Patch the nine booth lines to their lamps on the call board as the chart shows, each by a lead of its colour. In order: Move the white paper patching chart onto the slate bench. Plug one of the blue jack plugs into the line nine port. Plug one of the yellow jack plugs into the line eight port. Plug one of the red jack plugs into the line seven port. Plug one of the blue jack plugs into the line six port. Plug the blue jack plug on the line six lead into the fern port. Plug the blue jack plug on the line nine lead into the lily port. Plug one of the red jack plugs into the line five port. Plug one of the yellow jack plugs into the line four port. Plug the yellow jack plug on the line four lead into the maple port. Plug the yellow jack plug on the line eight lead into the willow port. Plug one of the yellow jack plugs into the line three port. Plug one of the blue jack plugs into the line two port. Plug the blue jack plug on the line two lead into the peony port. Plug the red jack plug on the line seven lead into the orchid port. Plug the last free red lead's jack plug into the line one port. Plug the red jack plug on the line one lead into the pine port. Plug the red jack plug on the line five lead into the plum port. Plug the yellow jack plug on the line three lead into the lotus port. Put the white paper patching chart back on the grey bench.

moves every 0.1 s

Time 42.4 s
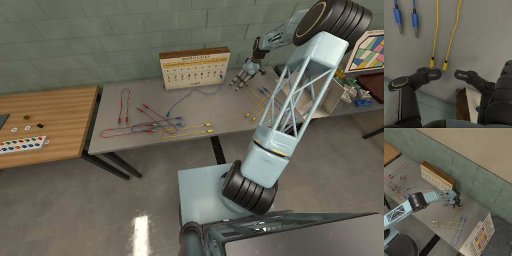C558 R603672461502599513417509445027t500474658i530625657m500524660r470625657e589545354

R565512497495499504500
R565511498495500505500
R564511499495500505500
R560511500496499504500
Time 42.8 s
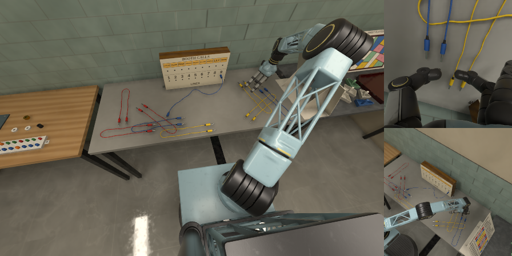C558 R630677460495600505417499444027t500474658i530625657m500524660r470625657e605559355

R551514500496499503500
R537516500497499502500
R521516500
R508513501500500500500
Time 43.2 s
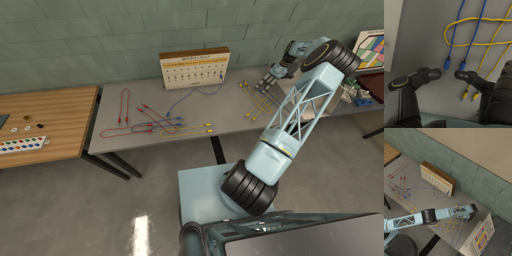C558 R647683459490600501419493442027t500474658i530625657m500524660r470625657e614573358

R502507501
hold
R500500500
hold
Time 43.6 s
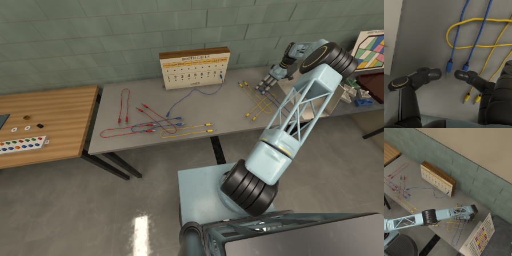C558 R647685460491600501418493442027t500474658i530625657m500524660r470625657e615574359

hold
R499503498499497500500
R499505497498494500500
R498506496497492499500
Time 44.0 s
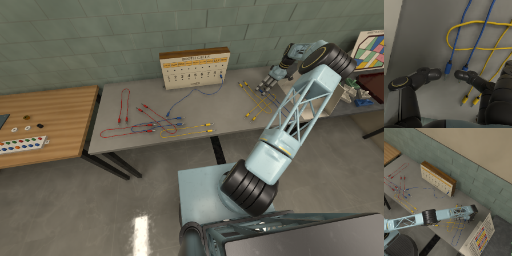C558 R647686459491600499422492438027t500474658i530625657m500524660r470625657e615575359

R498506496496491499500
R498506496496491499500
R499508496497492499500
R500511497498494500500
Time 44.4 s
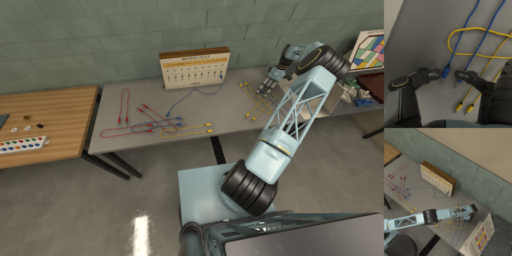C558 R646689457493599493430490429027t500474658i530625657m500524660r470625657e614578361

R499513498499497500500
R500512500
R500508500
R500504500
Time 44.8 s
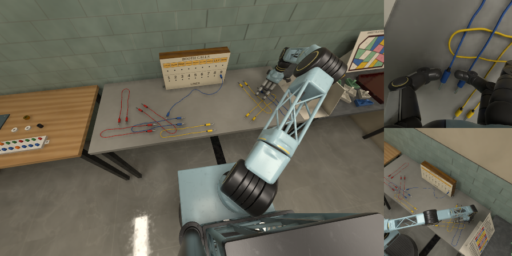C558 R647693457493599493431490428026t500475657i530625657m500524660r470625657e614581363

R500504499
R500504499
hold
hold
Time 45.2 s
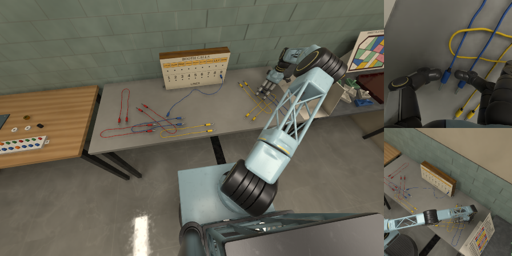C558 R647693457493600493431490428026t500475657i530625657m500524660r470625657e614581362

Rt500501501m500497500
R500503498t500503501m500495500
hold
Rm500495500
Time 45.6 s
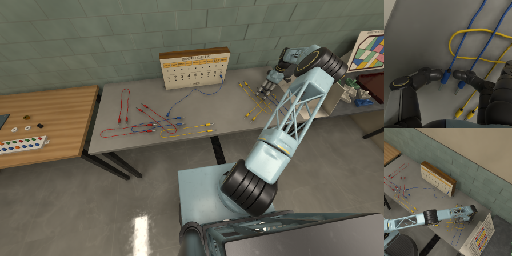C558 R647693457493600493431490428019t500478656i530625657m500520660r470625657e614580362

Rt500502501m500495500
Rt500502501m500495500
Rt500502501m500495500
Rt500503501m500499500
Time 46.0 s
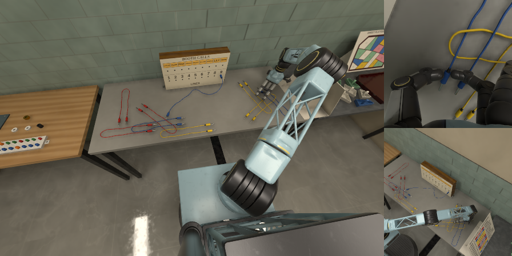C558 R647693457493600493431490428013t500479657i530625657m500515660r470625657e614580362

Rt500500501i500499501m500497498
Rt500502499i500496503m500493496r500496503
Rt500505497i500492507m500488493r500492506
Rt500506497i500492507m500488493r500492507
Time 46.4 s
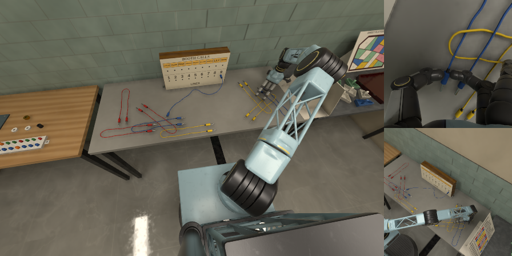C558 R647694457493599493431490428009t500480656i530620661m500513659r470619661e614580362

R499499499t500507498i500492506m500488495r500492506
R499495499i500492506m500489495r500492506
R500492500i500492505r500492506
R500490500t500508497i500492505m500488495r500492505
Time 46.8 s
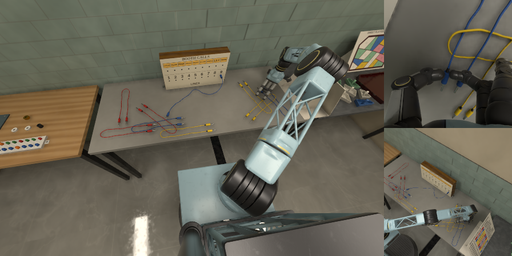C558 R647692457493599493431490428008t500481657i530610668m500512659r470611668e614580362

R500489500i500492505m500488494r500492505
R500489500t500508496i500492505
R500492500t500509496i500492504m500487493r500493504
hold
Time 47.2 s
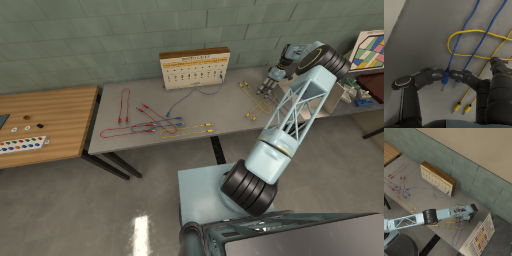C558 R647688457493599492431490428008t500481657i530601674m500512660r470603673e614578361

hold
Rt500508496i500496502r500497501
R500500499
R502502493499501500500i500496502r500498501
R505503485498501501500r500496501
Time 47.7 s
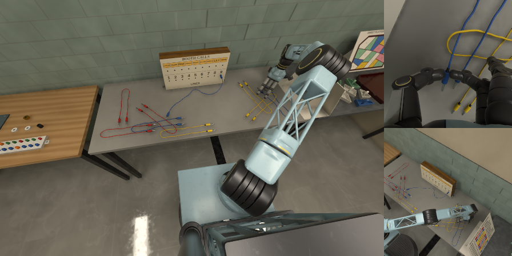C558 R647688456493599492431489429008t500482657i530596676m500512660r470598675e614577361

R507504479498502501500
R508504477498502501500
R507503477497503501500
R507502476497503502500
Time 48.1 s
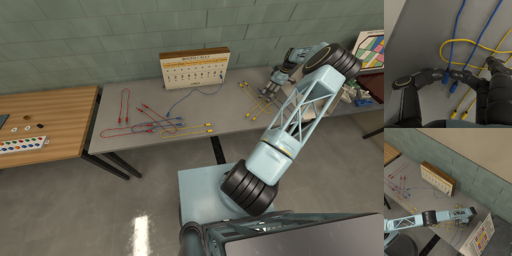C558 R650690447491599489429486432008t500482657i530595676m500512660r470594676e617574357

R507502478497502502500
R506502480498502501500
R504505486498501501500
R503506490498501501500
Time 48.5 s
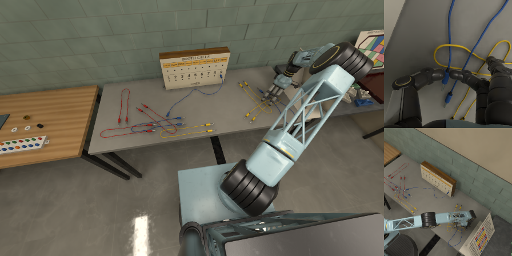C558 R652691438489598487427483434007t500482657i530595676m500512660r470594676e619572353

R501505495
R500502498
hold
hold
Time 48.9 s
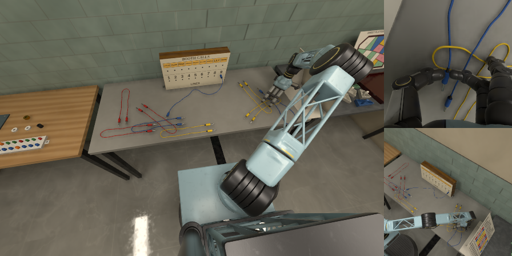C558 R653693437488598485427481435007t500482657i530595676m500512660r470594676e620572353

hold
hold
R501494499500499499500
R502490496501498499500
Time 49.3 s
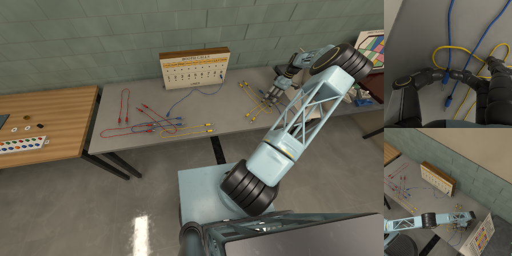C558 R653692437489598485427482434007t500482657i530595676m500512660r470594676e620572353

R504491489501496500500
R507497481500495500500
R509500478500494500500
R508499477500494500500
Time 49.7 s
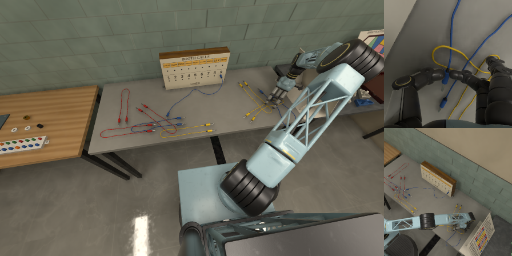C558 R655690431490598485432483429007t500482657i530595676m500512660r470594676e621567348

R507499479500494500500
R506500484500495500500
R503500491
hold
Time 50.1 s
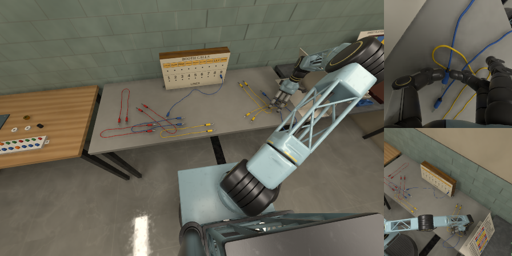C558 R658690424491598485436483425007t500482657i530595676m500512660r470594676e623563344

hold
hold
R499492500499500501500
R499483501500501501500
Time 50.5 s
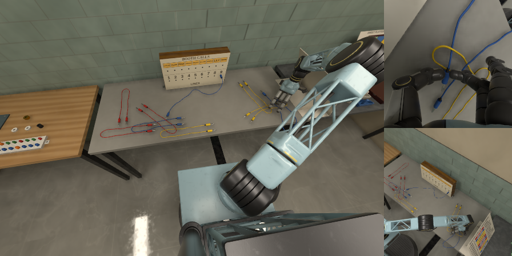C558 R658689424491598484437482425007t500482657i530595676m500512660r470594676e623563344

R499471502501503501500
R499464503502504502500
R500460505502504502500
R500460507504506503500
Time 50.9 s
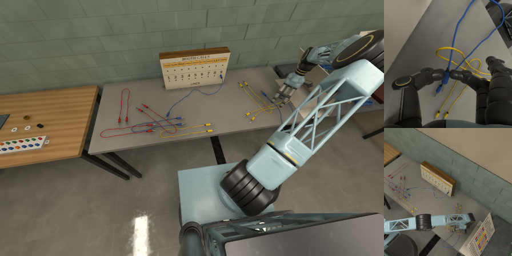C558 R657675425488598487433483428007t500482657i530595676m500512660r470594676e621557340

R499461512507512504500
R498463515511517506500
R497466518512518506500
R498469517512516505500
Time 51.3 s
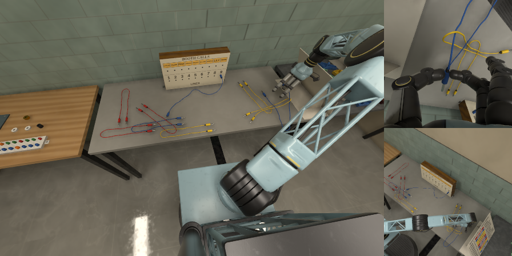C558 R656660431481598504420487441007t500482657i530595676m500512660r470594676e621550333

R498476514510513504500
R499484509507509503500
R499492504504504502500
hold
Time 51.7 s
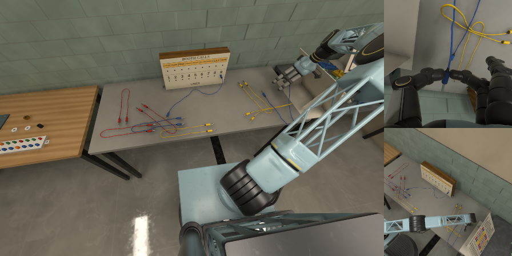C558 R656653436478596516414489451007t500482657i530595676m500512660r470594676e621547328

hold
hold
hold
R499506506498501499500
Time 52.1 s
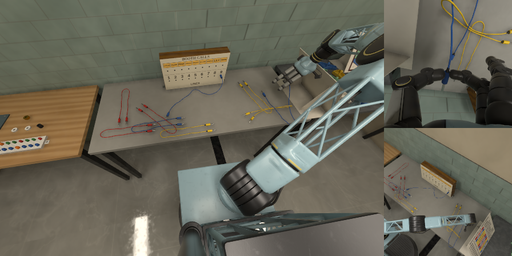C558 R656653436478596517414489451007t500482657i530595676m500512660r470594676e621546328

R498512513496501499500
R497521522493501498500
R498527526491501497500
R496530528490500497500
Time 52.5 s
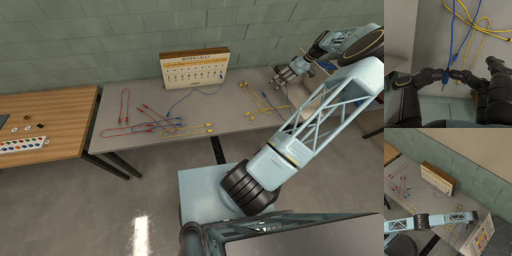C558 R655660443480598509413486453007t500482657i530595676m500512660r470594676e620556340

R496532527491500497500
R497534525492501497500
R497536523492501497500
R497536521493500497500
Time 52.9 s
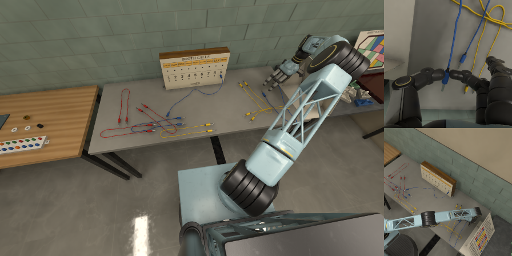C558 R654674453483598496412483456007t500482657i530595676m500512660r470594676e617574357

R497535519494500498500
R499533512496500498500
R500532506
R500524502500500499500
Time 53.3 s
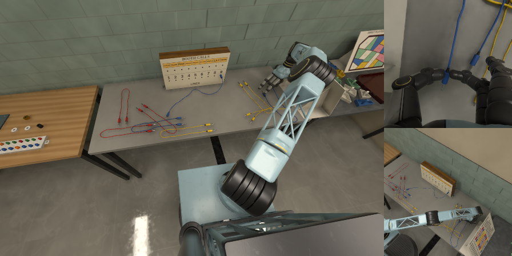C558 R654688459485598490412482457007t500482657i530595676m500512660r470594676e615590366

R500517500
R500509500
hold
hold
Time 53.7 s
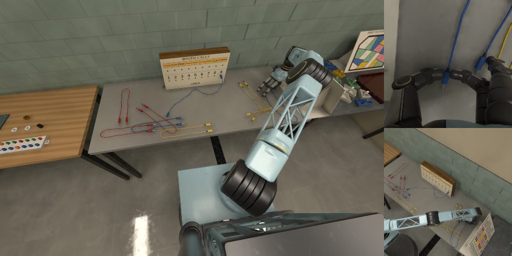C558 R654693459485598490412482457007t500482657i530595676m500512660r470594676e615593367

hold
hold
R499499500t500507497m500488494
R499498500t500503499m500495498
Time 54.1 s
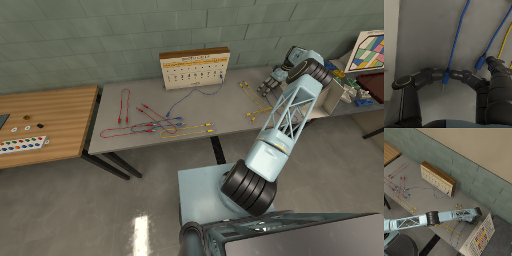C558 R654693459485598490411482457008t500482657i530595676m500512660r470594676e615592366

Rt500499500m500499500
Rm500501500
hold
R500498500t500499499m500501499
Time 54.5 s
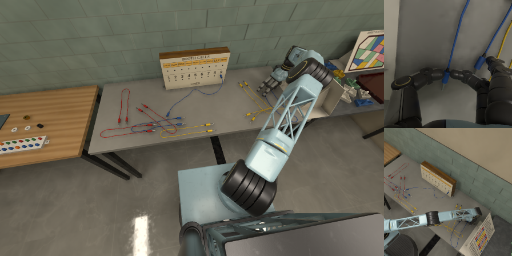C558 R653692459485598490412482457011t500480658i530595676m500514661r470594676e615592366

R498491498500501500500t500498499i500502499m500502499r500502499
R493483495500503500500t500494500i500509496m500508499r500509496
R483479489501507499500t500493501i500517491m500509500r500516492
R474480483501510499500t500495501i500520488r500521488
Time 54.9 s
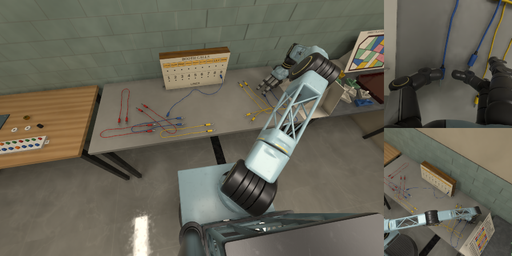C558 R650687457485599491409483461020t500476657i530603673m500520660r470602673e614583363

R467481479501512499500t500498500i500518487r500519487e498448474
R462486476501514499500r500514489e496449473
R459490473501516499500i500509492r500509493
R453492471501517499500i500506495r500505496
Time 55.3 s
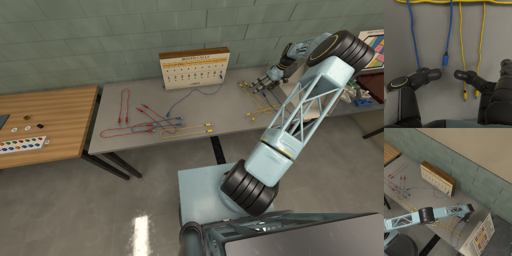C558 R635682448486599496403486480026t500474657i530620660m500523660r470622659e611561353

R449493467501519499500t500500501r500503498
R445495464501520498500
R443496462501521498500
R441497462500522499500
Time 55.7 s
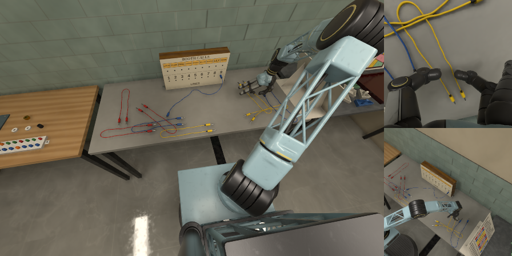C558 R613680434489599502401489508026t500474658i530624657m500523660r470625657e598540344

R442498461500522499500
R441499462500521498500
R440499462500521498500
R442500463499521498500
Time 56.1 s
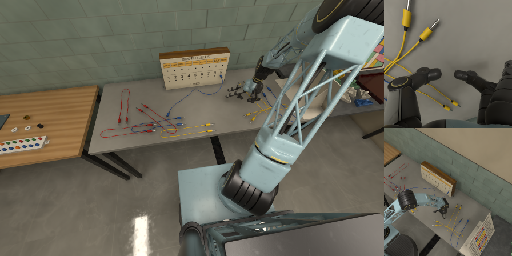C558 R588679418493600506408492539026t500474658i530624657m500523660r470625657e580526337

R444500465499521498500
R446500467499520498500
R449500469499518498500
R452500470499518499500e469488487
